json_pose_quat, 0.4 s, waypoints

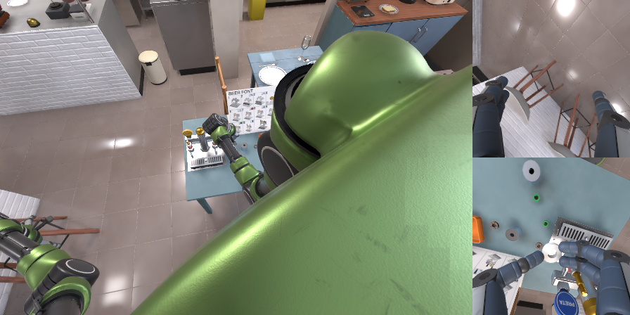R 450 -391 982, 2 2 -100, 25 97 3, 19, tips 0 -19 129, 12 18 131, -12 18 131. L 688 442 1045, 45 16 -88, -89 4 -45, 126, tips 0 75 145, 12 -74 147, -12 -74 147. Base. Head -48 63. Camera 77 -46 1816, 30 -34 -89, -74 -67 0
{"right": {"position": [0.450, -0.391, 0.982], "rotation": [0.010, 0.125, 0.992, 0.013], "gripper": 0.019, "thumb": [0.000, -0.019, 0.129], "index": [0.012, 0.018, 0.131], "middle": [-0.012, 0.018, 0.131]}, "left": {"position": [0.688, 0.442, 1.045], "rotation": [0.223, -0.685, 0.685, -0.104], "gripper": 0.126, "thumb": [0.000, 0.075, 0.145], "index": [0.012, -0.074, 0.147], "middle": [-0.012, -0.074, 0.147]}, "base": [0.000, 0.000, 0.000], "head": [-0.834, 1.100]}

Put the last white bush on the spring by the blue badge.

{"right": {"position": [0.529, -0.367, 1.011], "rotation": [0.009, 0.010, 1.000, 0.015], "gripper": 0.004, "thumb": [0.000, -0.017, 0.129], "index": [0.012, 0.016, 0.130], "middle": [-0.012, 0.015, 0.129]}, "left": {"position": [0.688, 0.442, 1.044]}}
